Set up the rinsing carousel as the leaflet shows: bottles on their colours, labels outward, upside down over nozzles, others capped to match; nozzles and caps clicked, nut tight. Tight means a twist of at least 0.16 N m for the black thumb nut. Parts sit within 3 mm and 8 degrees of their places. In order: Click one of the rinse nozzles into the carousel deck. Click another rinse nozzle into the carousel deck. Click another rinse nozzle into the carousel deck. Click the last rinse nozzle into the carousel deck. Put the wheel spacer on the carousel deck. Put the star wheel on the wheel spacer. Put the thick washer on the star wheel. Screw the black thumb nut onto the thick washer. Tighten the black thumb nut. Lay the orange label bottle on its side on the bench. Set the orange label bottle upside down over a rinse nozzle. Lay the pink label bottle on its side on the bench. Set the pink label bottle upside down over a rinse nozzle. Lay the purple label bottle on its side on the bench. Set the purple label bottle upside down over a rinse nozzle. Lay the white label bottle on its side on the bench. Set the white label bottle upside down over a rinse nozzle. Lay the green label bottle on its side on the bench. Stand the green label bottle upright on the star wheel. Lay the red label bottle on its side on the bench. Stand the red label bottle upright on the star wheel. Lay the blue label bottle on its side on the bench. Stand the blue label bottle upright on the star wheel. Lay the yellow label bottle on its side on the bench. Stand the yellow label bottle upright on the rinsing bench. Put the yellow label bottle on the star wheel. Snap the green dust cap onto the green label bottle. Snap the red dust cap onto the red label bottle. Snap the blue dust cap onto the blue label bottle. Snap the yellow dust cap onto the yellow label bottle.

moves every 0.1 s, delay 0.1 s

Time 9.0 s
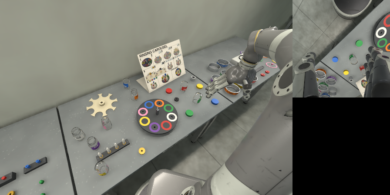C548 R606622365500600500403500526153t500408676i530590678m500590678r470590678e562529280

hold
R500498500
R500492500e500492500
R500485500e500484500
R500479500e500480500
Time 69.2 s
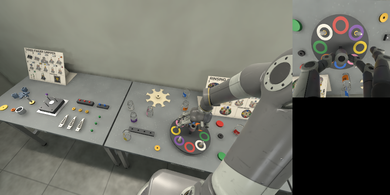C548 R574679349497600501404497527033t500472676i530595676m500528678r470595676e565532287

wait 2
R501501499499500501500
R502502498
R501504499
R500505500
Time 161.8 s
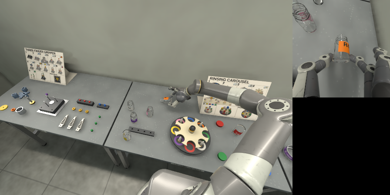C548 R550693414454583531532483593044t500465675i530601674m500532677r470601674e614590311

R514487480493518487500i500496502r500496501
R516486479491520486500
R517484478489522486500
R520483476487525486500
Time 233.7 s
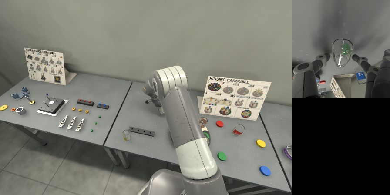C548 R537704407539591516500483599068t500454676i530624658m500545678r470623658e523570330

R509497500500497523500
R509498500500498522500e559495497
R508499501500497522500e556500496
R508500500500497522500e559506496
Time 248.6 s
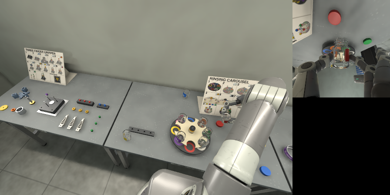C548 R629672364445580475535495407045t500464675i530606671m500532678r470608670e600583320

R454485518506462486500i500495503r500495503e442459507
R454489518508462487500i500500499
R454493517510462489500i500498501r500498501
R454496516511463490500r500498501
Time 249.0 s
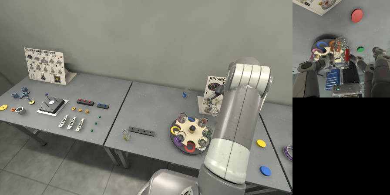C548 R610666372481591463580492440045t500464675i530602673m500532678r470604673e576564323

R455497515512464492500
R455498515513464494500
R456499514515464496500i500498500r500498501
R457500514515464498500
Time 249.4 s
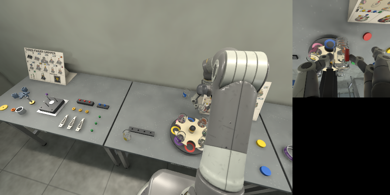C548 R591666379509597479599489490045t500464675i530599675m500532678r470603673e557549315

R457503514515465500500
R458507514515465502500i500498501r500498501
R459513514515465504500
R460519514514465507500
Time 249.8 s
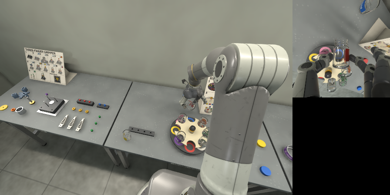C548 R572668386512599508590486541045t500464675i530596675m500532678r470601674e551540304

R462525514513465509500
R464529514511466510500e541513509
R465531514509468511500e553524516
R466533515508469512500
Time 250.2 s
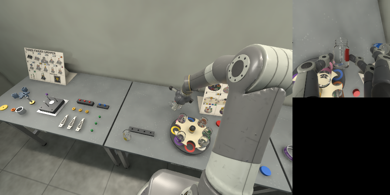C548 R554680393491596526558484580045t500464675i530595676m500532678r470600674e561541305

R468533516507470513500
R469532515505471514500e554552525
R472531514504474513500e543556525
R475531513502478512500e534558523
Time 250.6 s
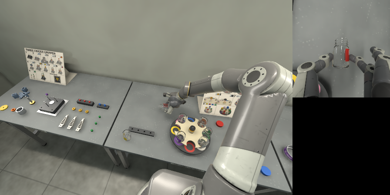C548 R538694399462590523519483597045t500464675i530595676m500532678r470600674e583560315

R485526508501486508500
R495519504500494504500
R499510501
R501504500500500501500
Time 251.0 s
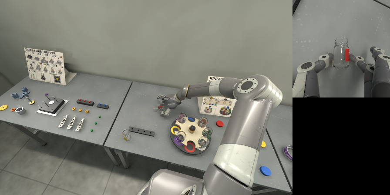C548 R532704402451586516502483599045t500464675i530595676m500532678r470600674e592577323

hold
hold
R500500500500500500500
hold
hold
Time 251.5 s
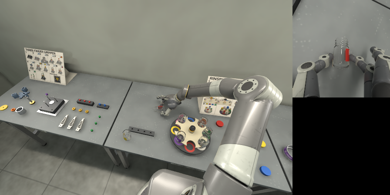C548 R532704402451585516502483598045t500464675i530595676m500532678r470600674e593578323

hold
Rt500514497m500478494r500499500
Rt500507499m500489498
Rt500499500m500500501r500501500
Rt500498500m500501500r500501500
Rt500497500m500502500
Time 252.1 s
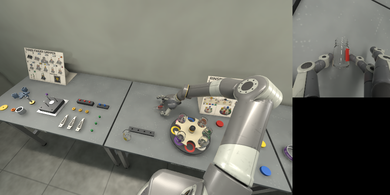C548 R532704402450585516502483599048t500463675i530595676m500534679r470600674e593578323

Rt500496500m500503499
Rt500491500i500510495m500509499r500508495
Ri500519490m500510499r500513492
Ri500520488m500507500r500514491
Ri500515489r500513491
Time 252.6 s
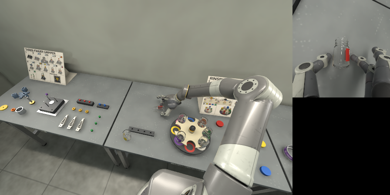C548 R532704402450585516502483599062t500456675i530604672m500541678r470606671e593578323

Ri500511491r500511492
Ri500512490r500509492
hold
Ri500505496r500505496
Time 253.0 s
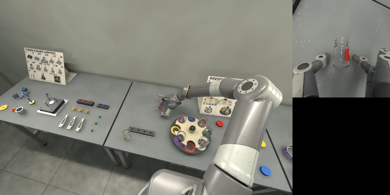C548 R532704402450585516502483599068t500454675i530618663m500545678r470620662e593578323

Ri500503497
Rr500505496
R497501500500501495500r500505496
R493501500500502487500r500503497
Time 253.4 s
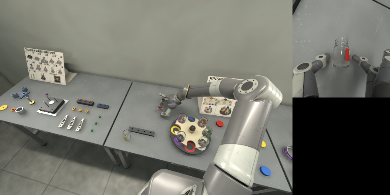C548 R532704402451586516502483599068t500454675i530624657m500545678r470623659e590577324

R490500500500502482500
R490498501500502481500r500502498
R492498501501502482500
R492498501501502483500
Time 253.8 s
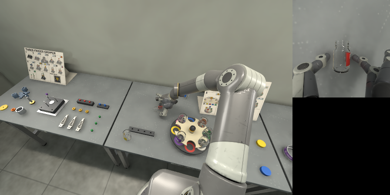C548 R529704402471594516501483599068t500454675i530625657m500545678r470622659e571567327

R492498500500502483500
R492498501500502483500
R491498501500502483500
R491499500500502482500e440502496
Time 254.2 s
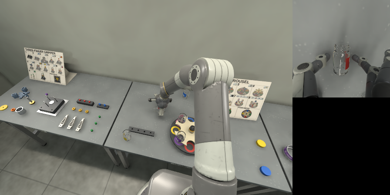C548 R526704402495598517500483599068t500454675i530625657m500545678r470623659e545562327

R491500500501502480500e440507495
R490500501501503480500e439513494
R489500501500503478500
R488501501500503476500
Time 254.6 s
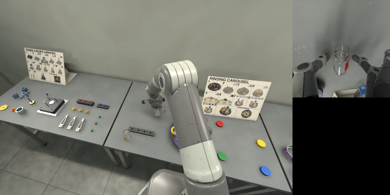C548 R523704402522596517500483599068t500454675i530625657m500545678r470623659e521564325

R487503501501503473500
R486504500501504470500
R486503500501503472500
R488503501500502477500
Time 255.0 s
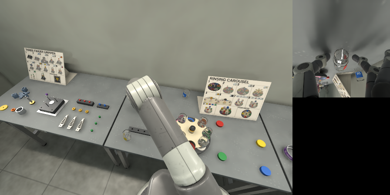C548 R519705402557581514499483599068t500454675i530625657m500545678r470623659e495581323

R494502500500502485500
R498502500500500493500
R500500500
hold
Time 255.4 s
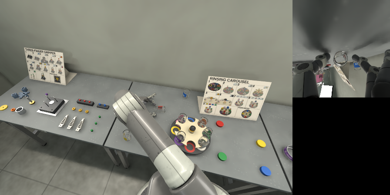C548 R516705402574566512498484599068t500454675i530625657m500545678r470623659e485596321

Rt500501500m500499500r500502498
Rt500505500m500495500
hold
Rm500495500
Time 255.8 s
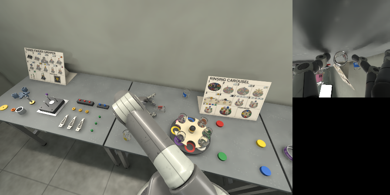C548 R516705402574566513497484599064t500455675i530625657m500542678r470622659e484596321

Rt500505500m500495500
Rt500505500m500495500
Rm500495500
Rt500504500m500495500
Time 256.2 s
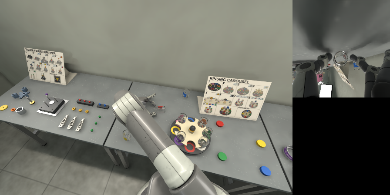C548 R516705402574566513497484599053t500460676i530625657m500537678r470622660e484596321

Rt500504500m500495500
Rt500504500m500495500
Rt500504500m500495500
Rt500504500m500495500
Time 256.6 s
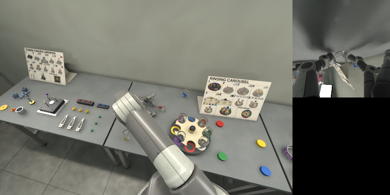C548 R516705402574566513497484599044t500464676i530625657m500531678r470622660e484596321

Rt500504500m500495500
Rt500504500m500495500
Rt500504499i500499501m500493498r500502498
Rt500511497i500493506m500481494r500499501
Rt500519494m500470488r500495504
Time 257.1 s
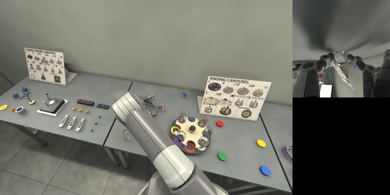C548 R516705402574566513497484599038t500467676i530625657m500528679r470622660e484596321

R500490500500499501500t500520493i500492506m500469487r500492506
R500474499500497502500t500522493i500492506m500468487r500491507
R500458499500495502500i500492506r500492506
R501447499500496502500i500492505r500492505
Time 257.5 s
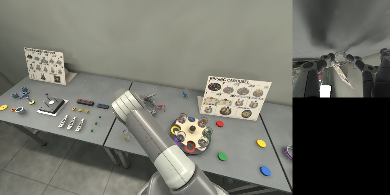C548 R516700402573567515495484599034t500468675i530616664m500526678r470614666e485590319

R501442500500497502500i500492505r500495503
R501441500500497502500i500492505r500497502
R502442496500494503500i500492505r500494503e511457474
R505444492499490504500i500492505r500494503e515452468
